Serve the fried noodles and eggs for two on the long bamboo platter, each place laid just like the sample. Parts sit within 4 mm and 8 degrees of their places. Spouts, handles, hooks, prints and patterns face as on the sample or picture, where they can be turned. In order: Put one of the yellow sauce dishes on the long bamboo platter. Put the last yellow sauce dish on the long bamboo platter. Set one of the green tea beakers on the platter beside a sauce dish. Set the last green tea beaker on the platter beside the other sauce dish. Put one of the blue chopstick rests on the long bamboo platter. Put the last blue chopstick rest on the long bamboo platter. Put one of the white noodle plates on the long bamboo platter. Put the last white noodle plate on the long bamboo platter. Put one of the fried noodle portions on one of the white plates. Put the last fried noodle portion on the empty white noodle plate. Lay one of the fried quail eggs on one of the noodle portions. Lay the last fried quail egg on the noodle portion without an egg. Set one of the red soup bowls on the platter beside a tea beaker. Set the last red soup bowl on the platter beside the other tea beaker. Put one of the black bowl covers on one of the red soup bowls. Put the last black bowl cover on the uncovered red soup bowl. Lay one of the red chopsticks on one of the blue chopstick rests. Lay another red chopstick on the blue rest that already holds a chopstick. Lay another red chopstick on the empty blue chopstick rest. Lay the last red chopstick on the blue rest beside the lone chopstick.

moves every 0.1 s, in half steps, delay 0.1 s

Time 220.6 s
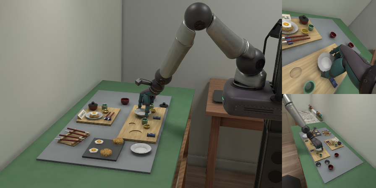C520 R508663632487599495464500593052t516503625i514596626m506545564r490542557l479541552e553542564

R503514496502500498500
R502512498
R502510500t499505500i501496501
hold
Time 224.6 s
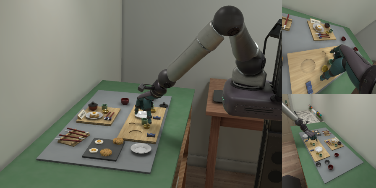C520 R506656594493600498441498581064t515493625i515601625m506544574r490541566l479539559e578542537

R495498353503470494500e572512452
R495500351503468494500e567512457
R495500353503470494500e560516462
R496506359501470494500e549520466
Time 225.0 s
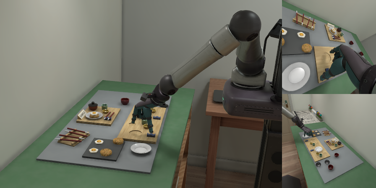C520 R505656570497600499429498570064t515493625i515601625m506544574r490541566l479539559e589544529

R497516373501474494500e536526470
R499530406501480494500
R501538439501488496500
R502532470
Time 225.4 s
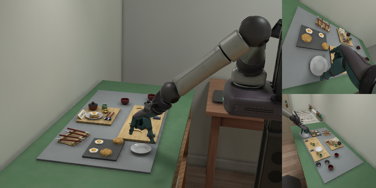C520 R505660553500600500421500561064t515493625i515601625m506544574r490541566l479539559e593549525

hold
hold
hold
hold
R502514502
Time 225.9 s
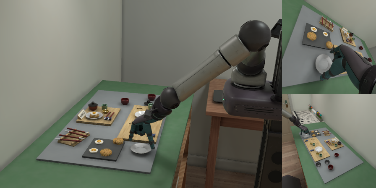C520 R505662552500600500420500560064t515493625i515601625m506544574r490541566l479539559e593550524

R502526500
R502534500
R502532500
R502520502
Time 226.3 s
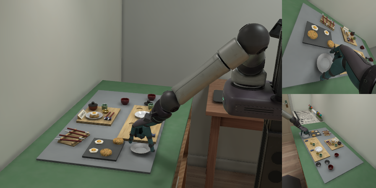C520 R505666551500600500420500560064t515493625i515601625m506544574r490541566l479539559e591554523

hold
hold
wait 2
Rt500504500i500496500
hold
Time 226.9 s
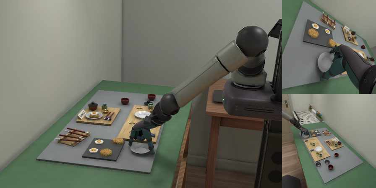C520 R505668552500600500420500560064t515493625i515601625m506544574r490541566l479539559e591555523

Rt500503500i500496500
Rt500503500i500495500
Rt500503500i500495500
Rt500503500i500496500
Rt500499500i500499500
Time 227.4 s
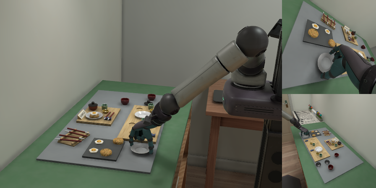C520 R505668552500600500420500560054t515499625i515593625m506544574r490541566l479539559e591555523

Rt500504501i500495501m500500499r500500499l500501499
Rt500507501i500493501m500500497r500500497l501500497
Rl501501497
R502492502m500500497r500500497
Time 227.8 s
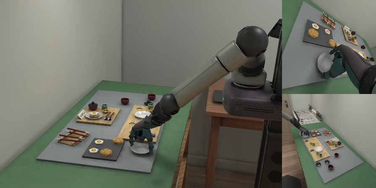C520 R505668552500600500420500560053t515499625i515591626m506544572r490541564l479539557e591555523

R501478506m500500497r500500497l500500498
R499464518500504502500m500500497l500500498
R495458540500508500500m500500497r500500497l500500498
R492462568500514500500
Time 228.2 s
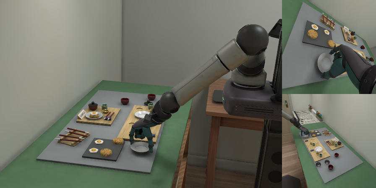C520 R505665553500600500421500561053t515499625i515591626m506544568r491540560l479540554e591552524

R487474593500520500500m500500497r499501498l500501498
R484486611500526500500
R482494621500528500500
R483496617500526500500m500501499r500501499l500501500
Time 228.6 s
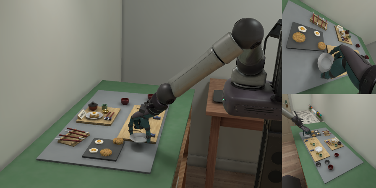C520 R502661566500600500428500569053t515499625i515591626m506544565r490541558l478541552e584549528

R486498607500524500500
R490502586500520500500
R495510562500514502500
R497514540500510502500
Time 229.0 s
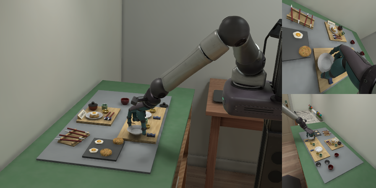C520 R500661582500600500437500578053t515499625i515591626m506545564r490542557l478541552e576549533

hold
hold
hold
hold
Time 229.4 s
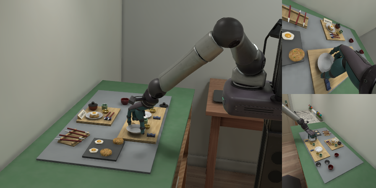C520 R499663586500600500440500580053t515499625i515591626m506545564r490542557l478541552e574550534

R502504502
R502510502
R501514504
R502514502
R502512502
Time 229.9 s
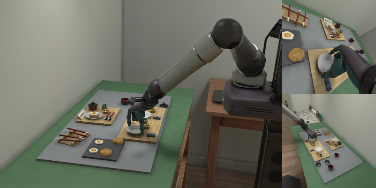C520 R499665586500600500440500580053t515499625i515591626m506545564r490542557l478541552e573551533

R502508500
hold
R502502502
R502500502
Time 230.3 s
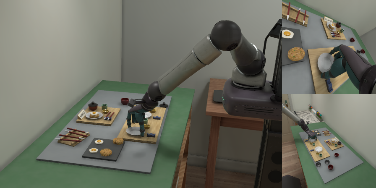C520 R499666586500600500440500580053t515499625i515591626m506545564r490542557l478541552e572552533

hold
hold
Rt500505500i501496500
Rt500502500i500499500
Rt500499500i500501500
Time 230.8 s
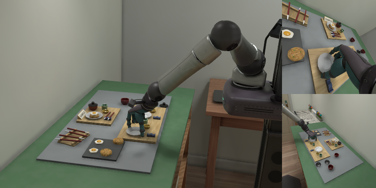C520 R499666586500600500440500580054t515499625i515592626m506545564r490542557l478541552e572552533

Rt500497500i500503500
Rt500497500
Ri500503500
Ri500503500m500499505r500500502l501498503
Ri500503500m500500506r500497504l500499503
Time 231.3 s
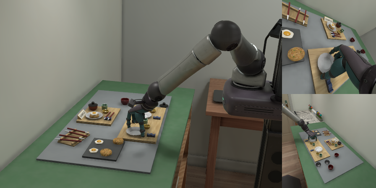C520 R499666586500600500440500580060t515496625i515597626m506544565r490542558l478541553e572552533

R502498500t500499500i500502500m500500506r500499506
R502490500m500500505r500499504l500500502
R502480500500500498500m500499504r500501503
R502472500r500500502l500500502
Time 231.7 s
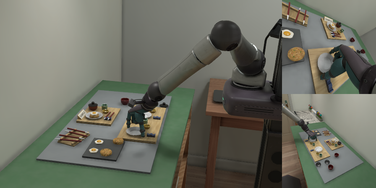C520 R499666586500600500440500580061t515495625i515599626m506544572r490540563l478540556e572552533

R504468503r500500502
R504476503l500500502
hold
hold
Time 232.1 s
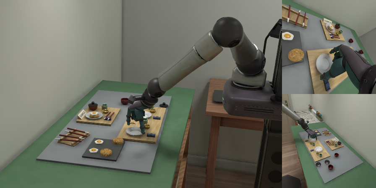C520 R499661586500600500440500580061t515495625i515599626m506543574r490540566l478540558e574549534

Rl501499501
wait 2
R499484496t500511500i500488500
R492470486
R477466461t500509499i500490499
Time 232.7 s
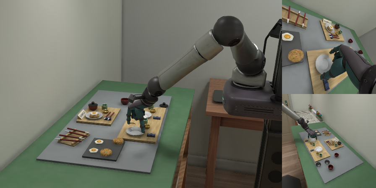C520 R499660586501600500440500580051t515501625i515591626m506543574r490540566l479539559e575548534

R461474436t500509500i500497500
R445484411t500504500i500495500
R438492395t500504500
R433496388t500499500i500501500
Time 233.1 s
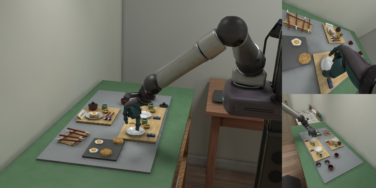C520 R493656576501600500440500580038t515510625i515583626m506543574r490540566l479539559e577551531

R432498386t500504500i500496500r500500499l500500499
R432498386t500502500i500498500r500500501l500500501
R433500388t500503500i500496500r500500499l501500500
R436502393t501500500i500501500r500500501l500500501
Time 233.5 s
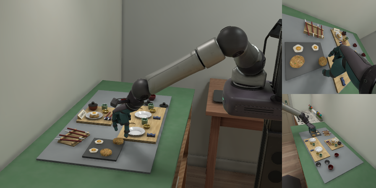C520 R482656558501600500440500580034t515513625i515580626m506543574r490540566l479539560e575560528

R442506404i500501500
R457516427
R472524452
R486522475t499500500
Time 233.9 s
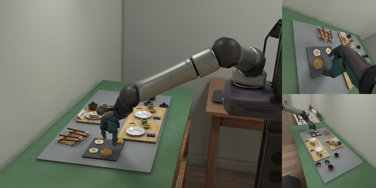C520 R473658544501600500440500580034t516513625i515581626m506543574r490540567l478539560e571568527

hold
hold
hold
hold
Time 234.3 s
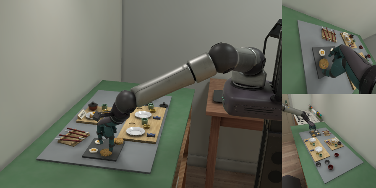C520 R471660541501600500440500580034t515513625i515581626m506543574r490540567l478539560e570570527

R502512500500500502500
R504526501
R504536501
R502532500
R502522500
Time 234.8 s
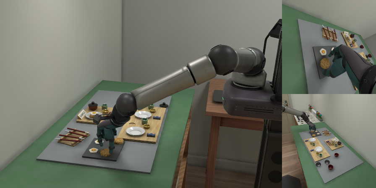C520 R471664541500600500440500580034t515513625i515581626m506543574r490540567l478539560e570573527

hold
hold
hold
hold
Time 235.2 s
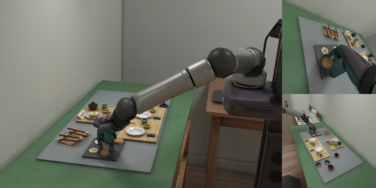C520 R471666541500600500440500580034t515513625i515581626m506543574r490540567l478539560e569574527

Rt500505500i500495500
hold
Ri500495500
Rt500504500i500495500
Rt500504500i500494500
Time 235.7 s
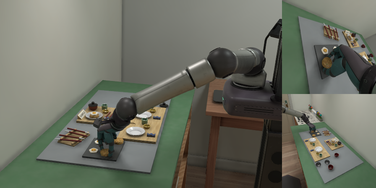C520 R471666541500600500440500580026t515518625i515574626m506543574r490540567l478539560e569574527

Rt500504500i500494500
Rt500503499i500497499r500500499l500500499
Rt500504499i500496499m500500498r500500497l501500497
Rt501506499i501494499m500500497
Rm500500497r500500497l501500497
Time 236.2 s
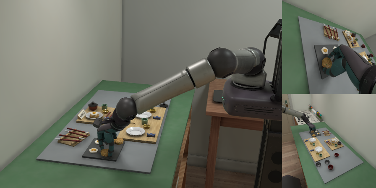C520 R471666541500600500440500580024t515519624i515572625m507543572r490540564l479539558e569574527

Rm500500497r500500497
hold
Rt500506499i500495499r500501498l500501499
hold
hold
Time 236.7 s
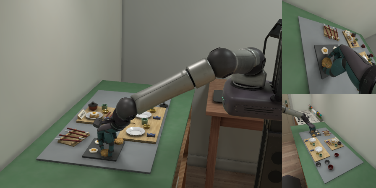C520 R471666541500600500440500580023t515519624i515572625m507543569r490540561l479540555e569574527

R503482505
R508464512
R521450530
R535446553
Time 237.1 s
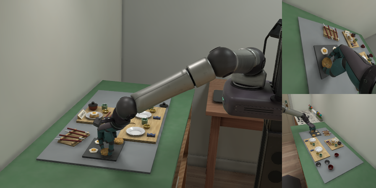C520 R472664542500600500440500580023t515520624i515572625m507543569r490541561l479540555e570570527

R552458581
R566474604
R577488620
R582494627
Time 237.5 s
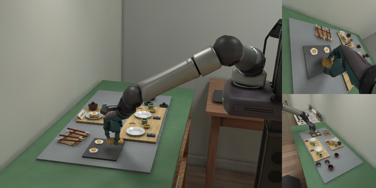C520 R479658554500600500440500580023t515520624i515572625m507543569r490541561l479540555e575560528

R582496627
R581498625
R574500615
R565504599
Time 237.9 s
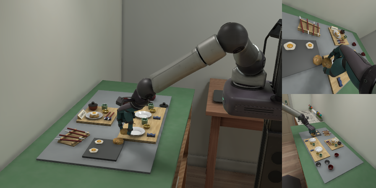C520 R491657573500600500440500580023t515520624i515572625m507543569r490541561l479540555e577550532

R549512574
R533520551
R519518528
hold
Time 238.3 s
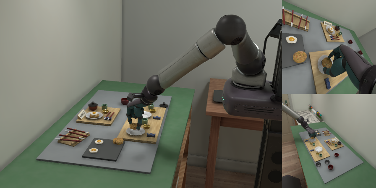C520 R499660585500600500440500580023t515520624i515572625m507543569r490541561l479540555e575548534

hold
hold
hold
R502506502t499505499m500500499
R499510504
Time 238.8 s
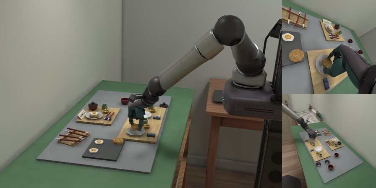C520 R499661586500600500440500580023t515520624i515572625m507543569r490541561l479540555e574548534

R499516504
R499516504
R502514502
R502510500
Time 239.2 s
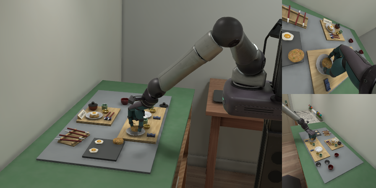C520 R499663586500600500440500580023t514520624i515572625m507543568r490541561l479540555e573550534

R502506500
hold
hold
hold
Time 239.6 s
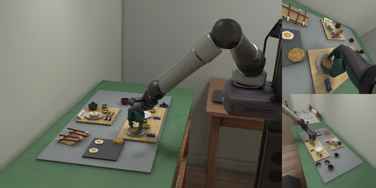C520 R499664586500600500440500580023t514520624i515572625m507543568r490541561l479540555e573551534

Rt501504500i501496500
Rt500501500i500499500
Rt500499500i500501500
Rt500497500i500503500
Rt500497500i500503500
Rt500497500
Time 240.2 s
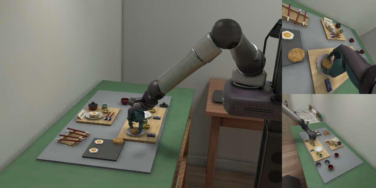C520 R499664586500600500440500580026t514517624i515574626m507543568r490541561l479540555e573551534

Ri500502500
hold
Rt500498500i500502500
hold
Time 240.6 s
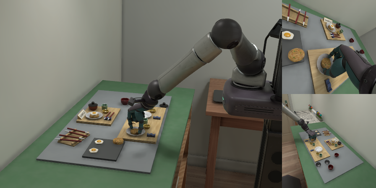C520 R499664586500600500440500580028t514516624i515575626m507543568r490541561l479540555e573551534

R502496500500498500500t500497500
R497482495i500502500
R489466484500494500500
R467462457500484500500t500501500i500502500m500500501r500500501l500500501
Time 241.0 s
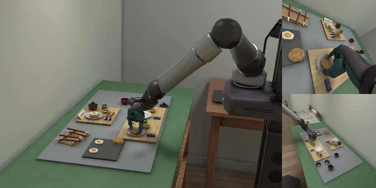C520 R499663586500600500439500579031t514514624i515577625m507543568r490541561l479540555e573550534

R444468429500472500500t501502500i500501500m500500503r500500502l500500502
R427482409500464500500m500500505r500499503l500499503
R422492404500462500500r500499503
R434502417500468500500m500500503r500500502l500499502
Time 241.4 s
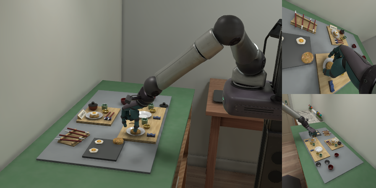C520 R490659575500600500429500570030t515516624i515578625m507543572r490540563l479540558e573549535

R450508438500476500500r500500502
R472510462500486502500
hold
hold
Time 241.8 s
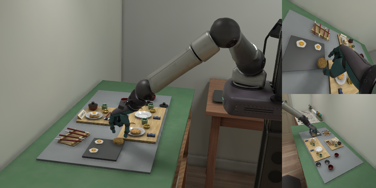C520 R482660565500600501420500560030t515516624i515578625m507543574r490540566l478539559e571551535

hold
hold
hold
R502514500t500497500i500503500
R502528500
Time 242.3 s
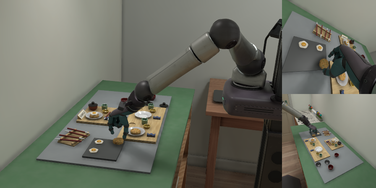C520 R482661565500600500420500560031t515515624i515579625m507543574r490540566l478539559e571551535

R502536500
R502532500
R504520501
hold
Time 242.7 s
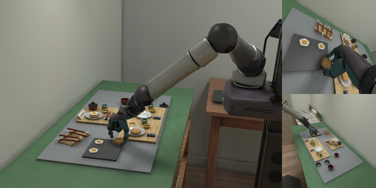C520 R482666565500600500420500560034t515513624i515581625m507543574r490540566l478539559e570555533

hold
R502500502
hold
hold
Rt500506500i500495500
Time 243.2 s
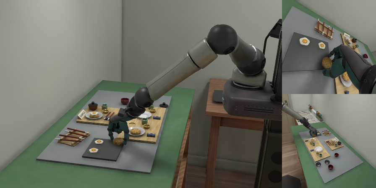C520 R482666565500600500420500560034t515513624i515581625m507543574r490540566l478539559e569556533

hold
Ri500495500
Rt500504500i500495500
Ri500495500
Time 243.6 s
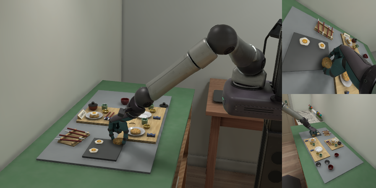C520 R482666565500600500420500560025t515519624i515574626m507543574r490540566l478539559e569556533

Rt500499500i500499500
Rt501503500i501496499m500500499r500501499l501500499
Rm500500497r500500498l501501498
Rt500505499i500496499r500500497
Rm500500497r500500497l500500498
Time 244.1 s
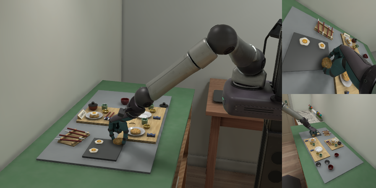C520 R482666565500600500420500560024t515519624i516573625m507543572r491540564l479539558e569556533

Rm500500497l500500498
Rr499501498
hold
hold
R504482503
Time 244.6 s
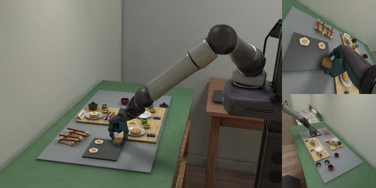C520 R482666565500600500420500560023t515520624i515573625m507543569r490541561l479540555e569556533

R505464507
R512444525
R520436546498502500500
R532442579498506498500
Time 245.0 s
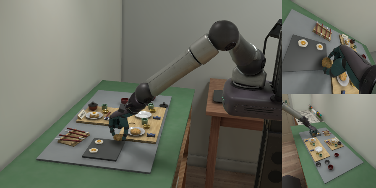C520 R483660567500600500420500560023t515520624i515573625m507543569r490541561l479540555e571550536

R544456606500508498500
R552474628500508500500
R556488636500508500500
R557494641500508500500
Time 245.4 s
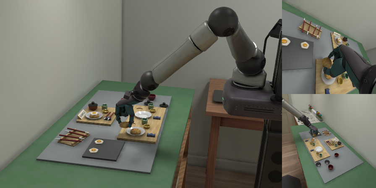C520 R489655585500600500423500563023t515520624i515573625m507543569r490541561l479540555e570540544

R557498641500508500500
R557498641500508500500
R558498639500508500500
R558498639500510500500
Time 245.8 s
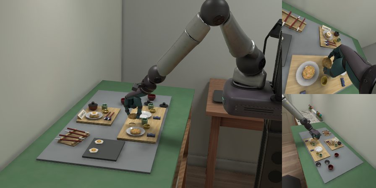C520 R498655607500600500425500567023t515520624i515573625m507543569r490541561l479540555e564534557

R557500634500508500500
R551508621500508500500
R542520601500506500500
R530530571
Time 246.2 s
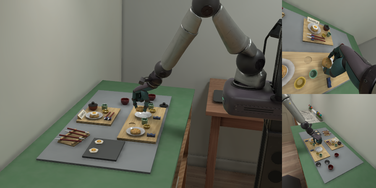C520 R506656626500600500428500570023t515520624i515573625m507543569r490541561l479540555e559530573

R518536544
R510528520
hold
R504506503
